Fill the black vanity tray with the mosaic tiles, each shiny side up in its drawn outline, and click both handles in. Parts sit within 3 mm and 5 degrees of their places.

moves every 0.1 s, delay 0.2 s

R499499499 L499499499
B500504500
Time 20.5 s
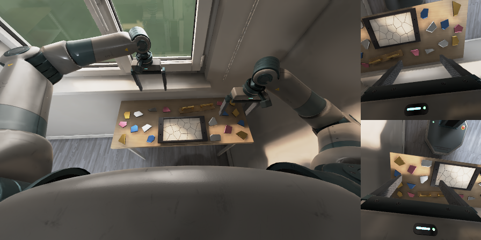C562 R572636332500600500400500497128e641599293 L464634371500600500400500497128e390564329

B499516501
B498531502
B498545502
L492500498 B498554503
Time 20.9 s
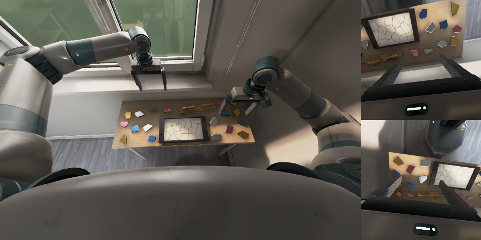C562 R571637332499600500400499497128e640599293 L462634371499600500400499497128e389564329

B497559504
R500499499 B497557504
B498549503
B498538502
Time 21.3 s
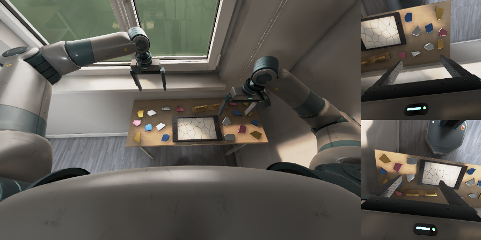C562 R572636332500600500400500497128e642599293 L464635371500600500400500497128e391564329

B499524501
hold
hold
hold
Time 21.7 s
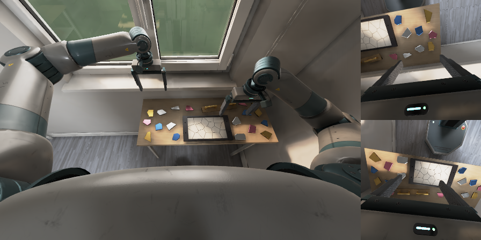C562 R573636332501600500400501497128e644598293 L465634372501600500400501497128e392564329

hold
hold
hold
hold
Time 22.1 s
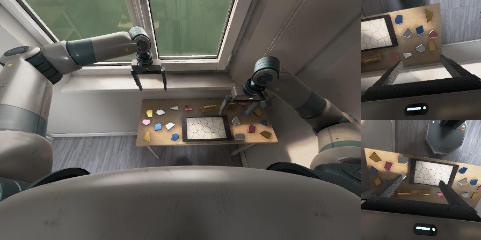C562 R572636332500600500400500497128e640599293 L463634371500600500400500497128e389564329

hold
hold
hold
hold
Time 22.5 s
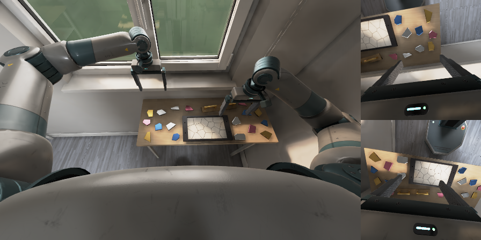C562 R572636332500600500400500497128e641599293 L464634371500600500400500497128e390564329

hold
hold
R499502499 L499502499
R500508499e499509501 L500508499e502510501
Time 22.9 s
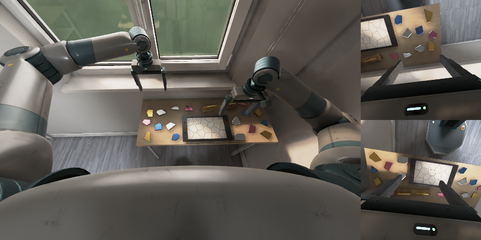C562 R572636332500600500400500497128e641599293 L464634371500600500400500497128e390564329

R500517499e499518501 L500517499e502519501
R500525499e499526501 L500526499e502527501
R499532499e499530499 L499532499e501531500
R499531499e499529500 L499531499e501530500
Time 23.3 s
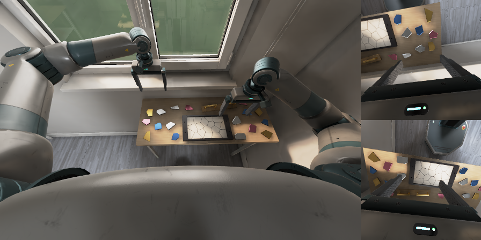C562 R572637332500600500400500497128e641599293 L464635372500600500400500497128e390564329

R499529499e499529500 L499529498e501529500
R499525499e499527501 L499526498e501527501
R499525499e499527501 L499525498e501527501
R499525499e499527501 L500525499e502527501
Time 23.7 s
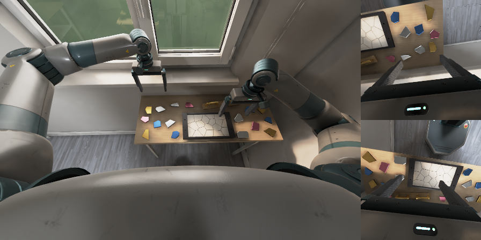C562 R572638332500600500400500497128e641599292 L464636371500600500400500497128e390565329

R500525499e499527501 L500524499e502527501
R500521499e499526503 L500521499e502525501
R500515499e499521504 L499515499e501520501
hold
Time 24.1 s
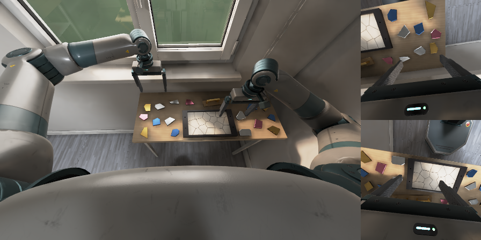C562 R572638332500600500400500497128e641599292 L464636371500600500400500497128e390565329

hold
hold
hold
hold
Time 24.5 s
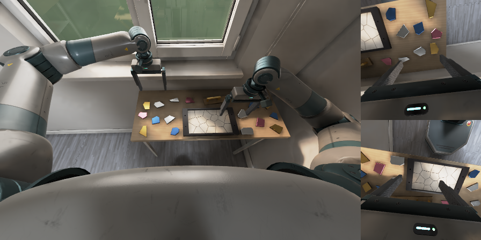C562 R572636332500600500400500497128e641598293 L463634371500600500400500497128e390564329

L500500499
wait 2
R498500500
R497500501e500495504
R497501503499501500500e501491507
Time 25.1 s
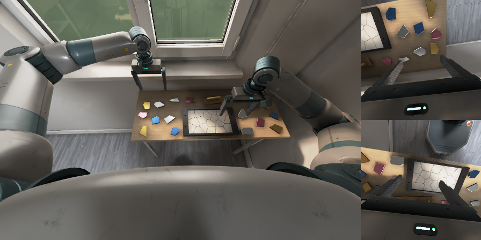C562 R572636332500600500400500497128e641599293 L464634371500600500400500497128e390564329

R497502505e503486508
R497504506499502500500e503483510
R497504507499502500500e504479511
R498505508499503500500e505476511
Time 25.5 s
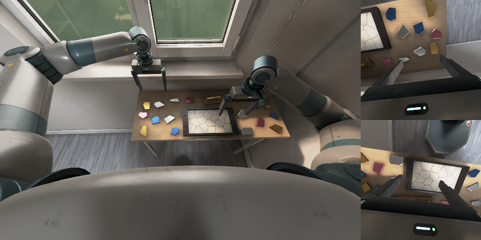C562 R571637334500600499400500498128e642595295 L464634371500600500400500497128e390564329

R500506509498505500500e506473511
R502507510498506500500e507470510
R505508511498507500500e507467510
R509509512499509499500e508466508
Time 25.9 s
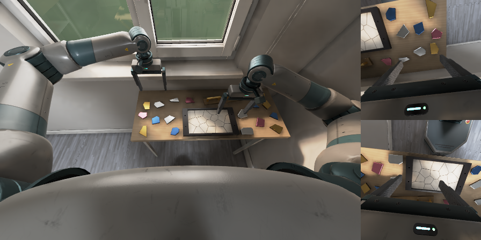C562 R571639337501600496400501503128e644586299 L464634371500600500400500497128e390564329

R514510512499510499500e508465506
R517510513499512499500e509465504
R522510513500513499500e510464501
R525510513500514499500e510465499
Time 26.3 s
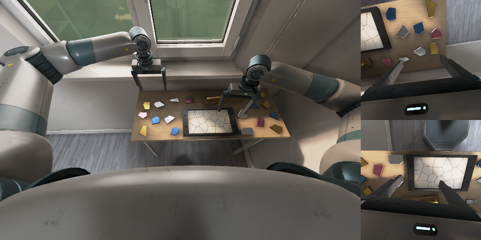C562 R574643340501600495401502512128e646578301 L464634371500600500400500497128e390564329

R529509513500515499500e510466497
R531508513501515500500e509468495
R534507513502516500500e509470493
R535506512502516500500e509470492
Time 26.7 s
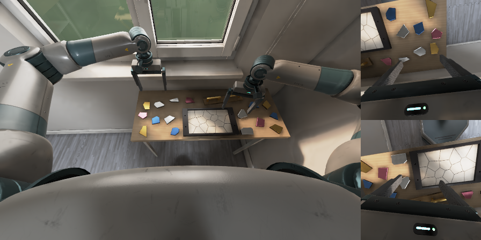C562 R584647346501600494405503530128e650563300 L464634371500600500400500497128e390564329

R535506510502515499500e508474492
R534505509502515499500e507478492
R532504508503513500500e506480492
R529503507503512500500e505483493
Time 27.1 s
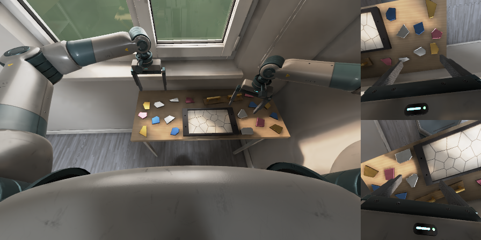C562 R595649350500600496412502547128e653554297 L463634371500600500400500497128e390564329

R526502506503511500500e504487494
R521501504502509500500e504491495
R517500502502507500500e503493497
R511500501501505500500e502495499
